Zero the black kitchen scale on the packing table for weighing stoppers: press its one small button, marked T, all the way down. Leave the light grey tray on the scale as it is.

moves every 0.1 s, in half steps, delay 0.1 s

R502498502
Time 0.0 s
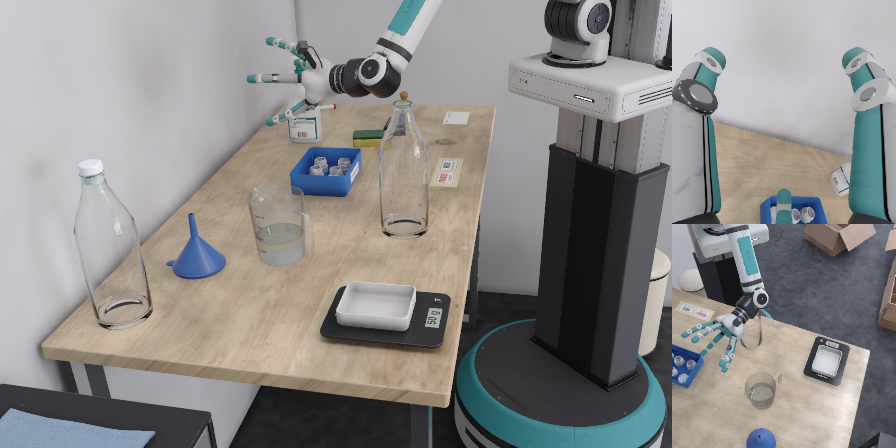C527 R459597628415514550552535578158t500410647i585472647m553573647r447573647l415472647e575516633

Rt500508503i496502502m498497502r503497502l504502502
Rt500537510i482508507m488484507r512485507l518508507
Rt500568507i461516510m475467510r526467510l538517510
Rt500589488i451519507m468457507r533459507l548521507
Rt500575476i456517501m472462502r529463502l544519501
Rt500542479i473510499m483477499r518477499l527511499
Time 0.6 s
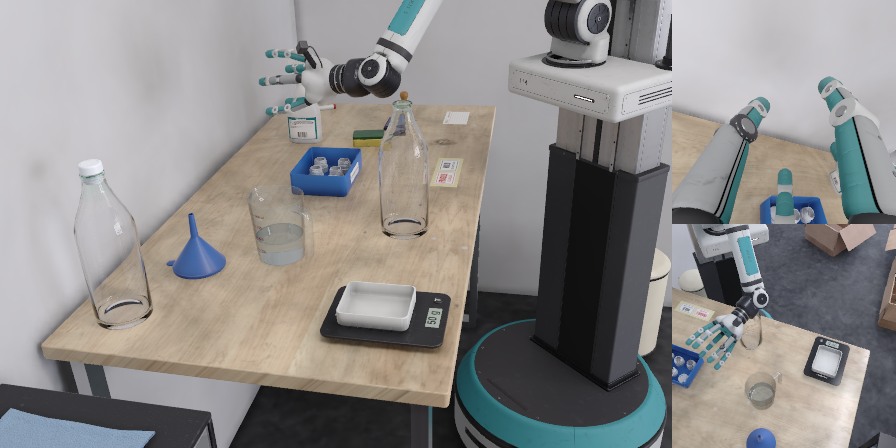C527 R459597628415514550552534578049t500495649i544489657m526537657r475538657l455490657e575516633

Ri493503500m494493499r506493499l507503499
Rt500505496i498501499m499498499r502498499l502500499
Rt500496503i494501491m498496491r502496491l510501491
Rt500491506i489500474m497495475r502494475l507498475
Rt500481512i498497459m501500459r497499459l500495459
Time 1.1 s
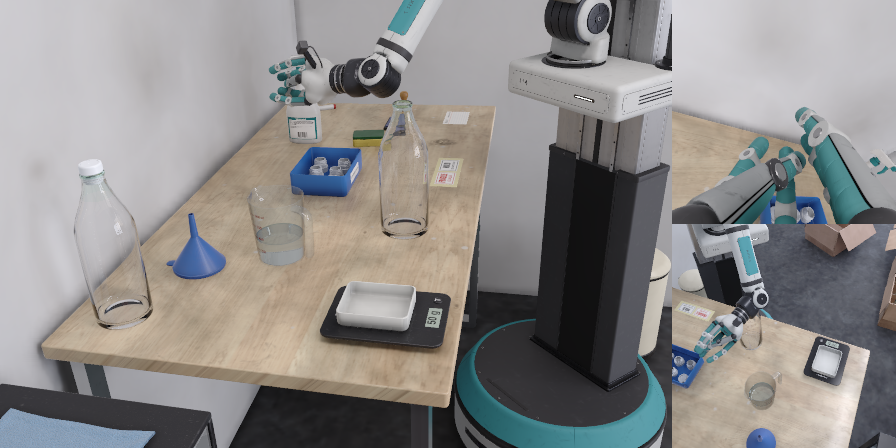C527 R459597628415514550552534578026t500519635i522497650m513518651r489519651l479498650e575516633

Rt500483510i506495466m504505464r496504465l495494466
Rt500486508i510496479r498505477l493495482
Rt500494503m502504495r498503494l495498495
Ri503499497m501502497r498502497l496499497
Rr499501498l498499496
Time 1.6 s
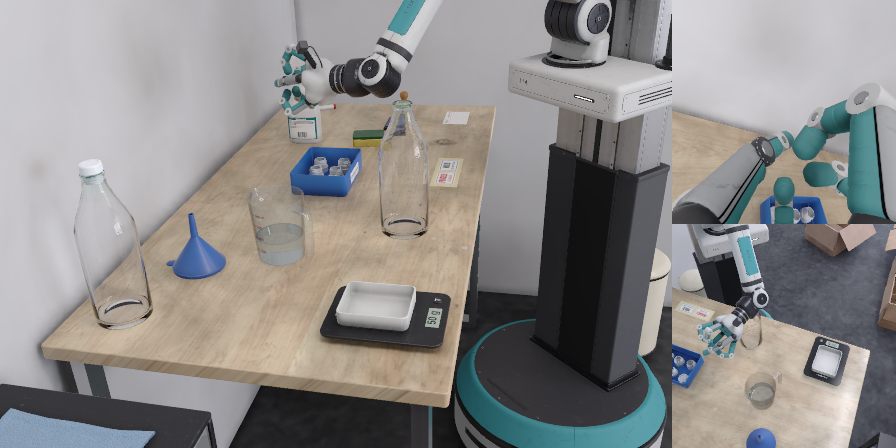C527 R459597628415514550552534578019t500501646i525492609m515521611r485521611l476492612e575516633

R507502495497500495500
R516508481490498488500l500500499
R530516465483496482500
R539522453481496475500
R545524444477496473500
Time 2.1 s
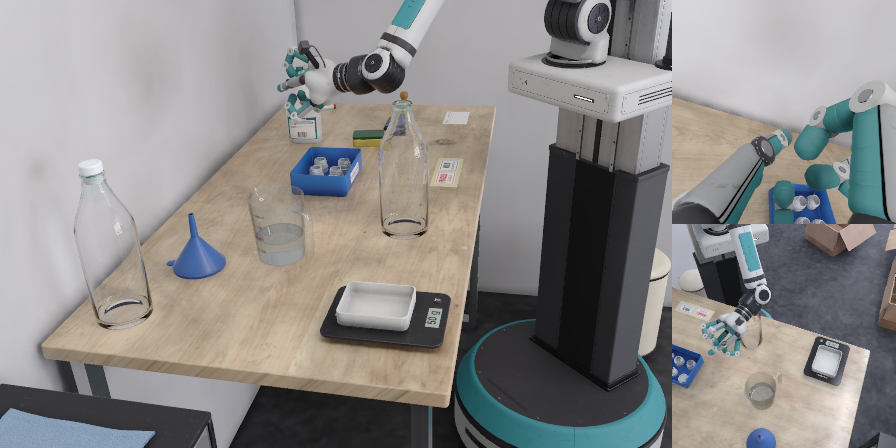C527 R463601622416527547554536576020t500500647i525492609m516521608r484522609l474492608e579512632

R547528443476494470500
R549530441476494470500
R550532439475494472500
R553532436475494472500
R555534434475494472500
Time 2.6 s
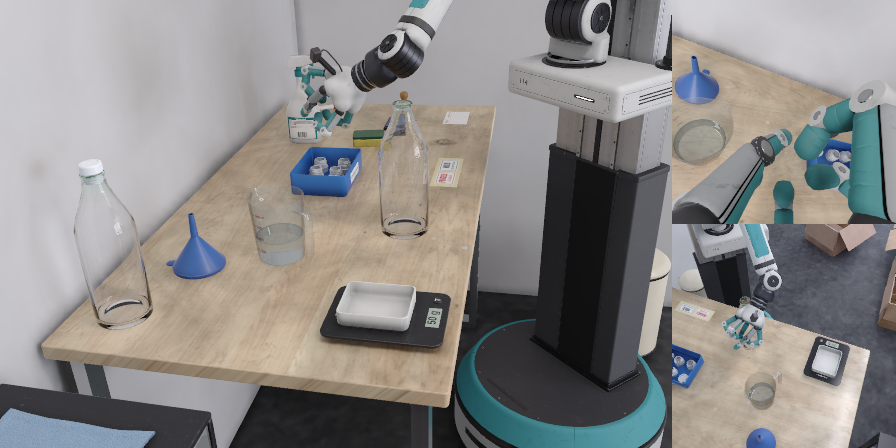C527 R477610605425557533560537571020t500500647i525492609m516521608r484522609l474492608e586508631

R555534432475494472500
R558536430475494472500
R560538429475494474500
R562540429475494474500
R564540432477494475500
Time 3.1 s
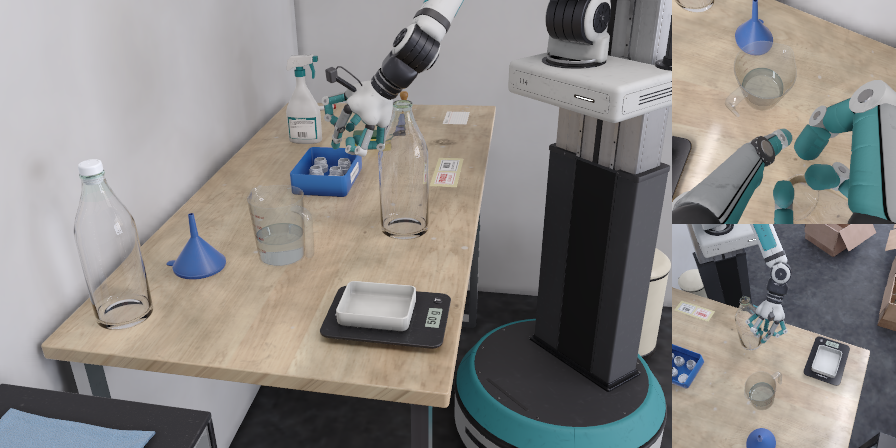C527 R493621584441579513565537566020t500500647i525492609m516521608r484522609l474492608e590507628

R564540432478494477500
R564542432478496479500
R563542434478496479500
R565544436480496479500
R565548436480496479500
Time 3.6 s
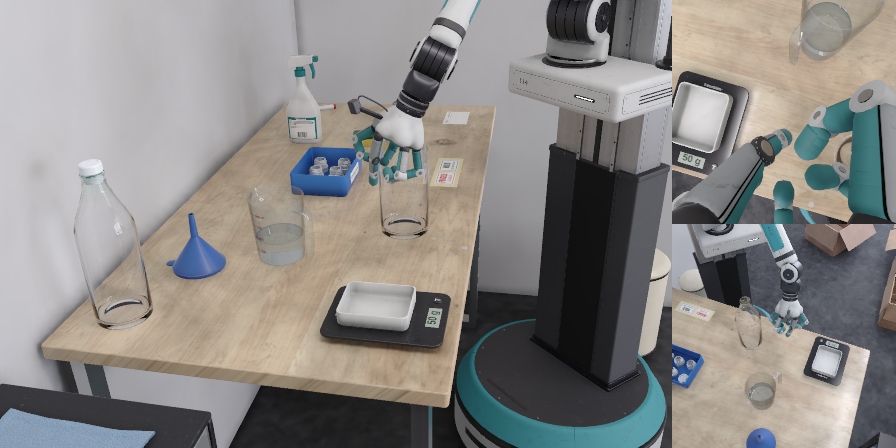C527 R511633563458590494570537561020t500500647i525492609m516521608r484522609l474492608e591510622

R563550436481498482500
R562554438481498482500
R560558439483498484500
R556562440484500486500
R547558451486500487500
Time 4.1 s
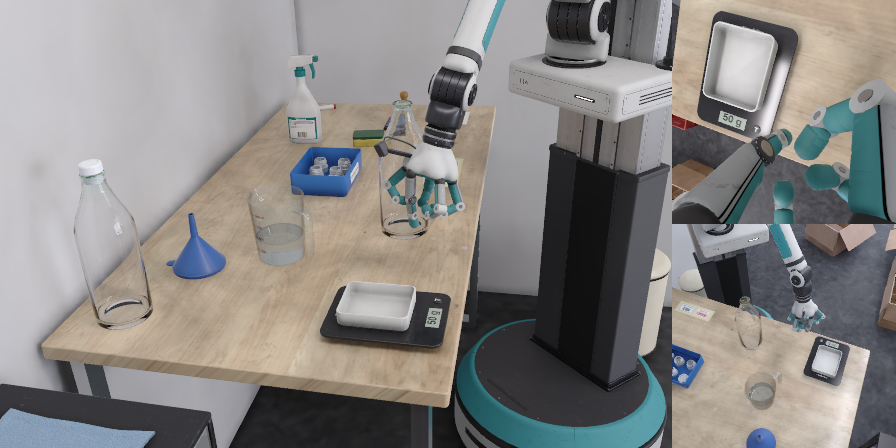C527 R528649544473594478575535557020t500500647i525492609m516522608r484522609l474492608e590518613

R534546466490500492500
R520528482493500496500
R509512496
hold
hold
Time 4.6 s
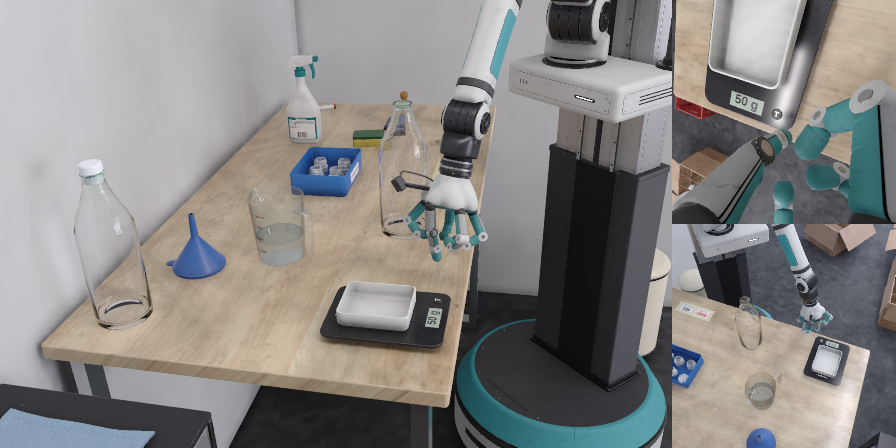C527 R535658537477593472577535554020t500500647i525492609m516522608r484522609l474492608e589522609

hold
hold
R501496504
hold
R501496504
hold
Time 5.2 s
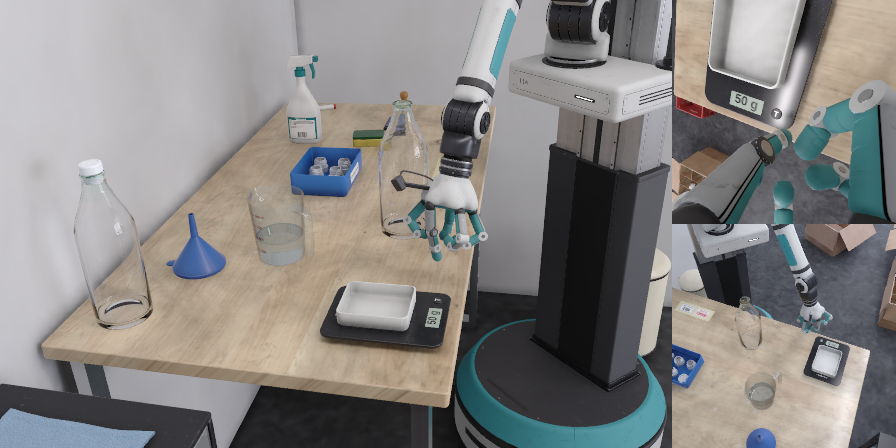C527 R535657537478593472577535554020t500500647i525492609m516522608r484522609l474492608e589522609

hold
R497526483
R494554462
R494562462
R498550473500500500500
R501536488
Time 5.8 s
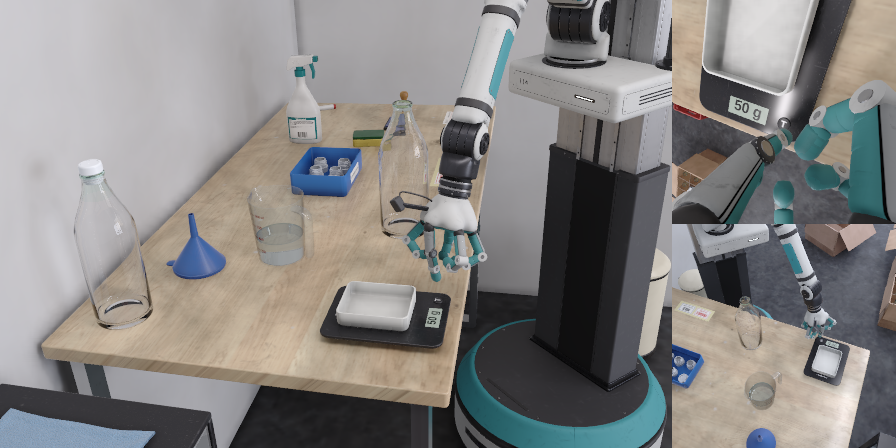C527 R534668530478594473577534554020t500500647i525492609m516522608r484522609l474492608e586533602

R501524496
R500518502
R500514502
hold
hold
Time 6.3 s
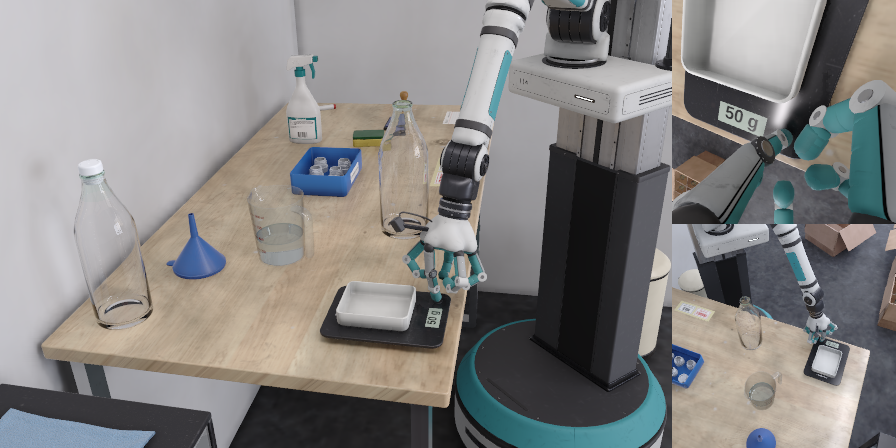C527 R533674528478593472577534554020t500501646i525492609m516522608r484522609l474492608e585537600

R501474504
R503442505
R506412509
R511400517
R516396522
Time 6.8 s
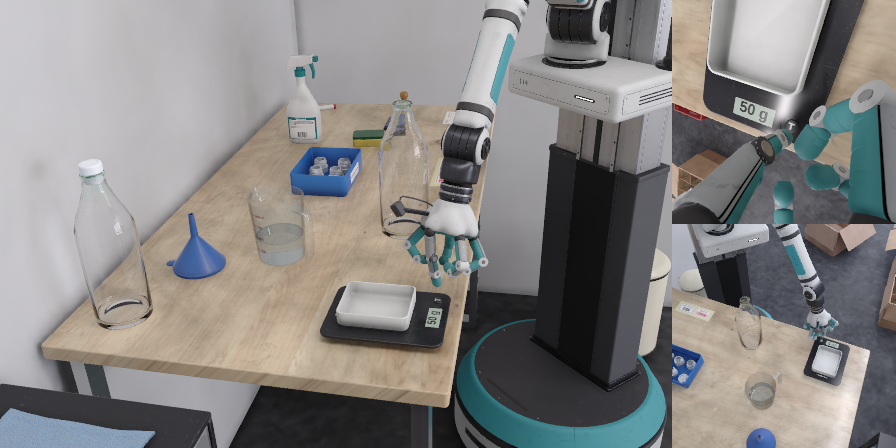C527 R534661529478593472577535554020t500500646i525492609m516522608r484522609l474492608e589525606

R521404527
R517428524
R511454517
R507478508
R502492502
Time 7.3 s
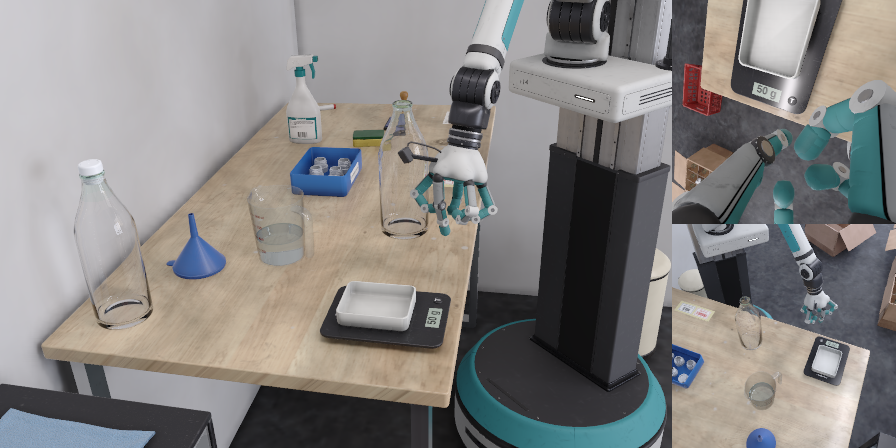C527 R538641534478593472577535554020t500500646i525492609m516522608r484522609l474492608e595514614

hold
hold
R501496504
hold
hold
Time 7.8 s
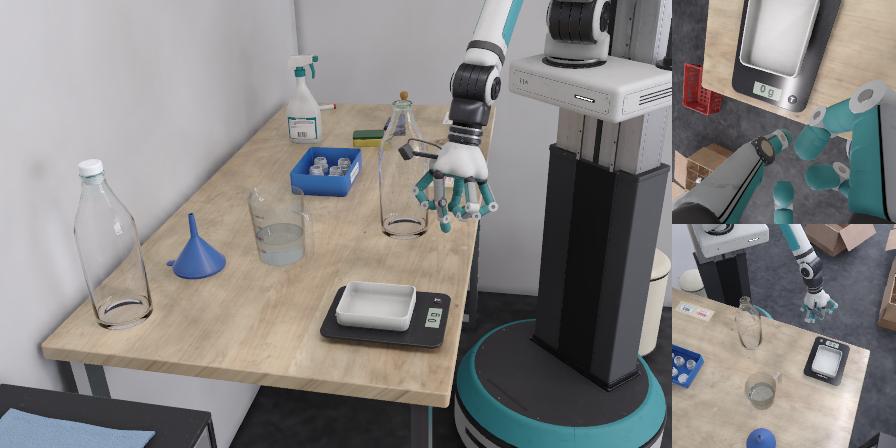C527 R538641534478594472577534554020t500500646i525492609m516522608r484522609l474492608e595513614

hold
hold
hold
hold
hold
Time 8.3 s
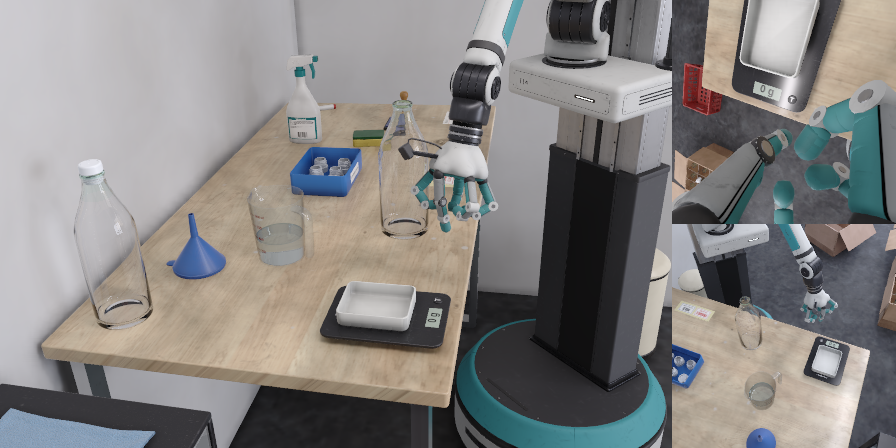C527 R538641534478594472577534554020t500500646i525492609m516522608r484522609l474492608e595513614

hold
hold
hold
hold
hold
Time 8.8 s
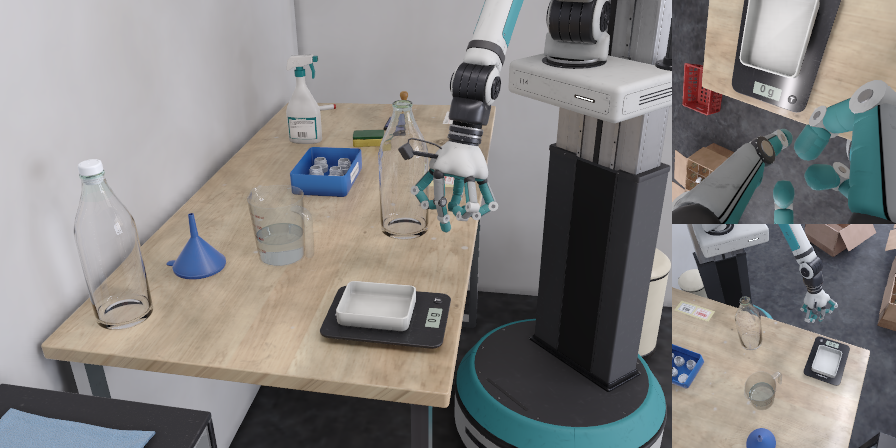C527 R538641534478594472577534554020t500500646i525492609m516522608r484522609l474492608e595513614

done
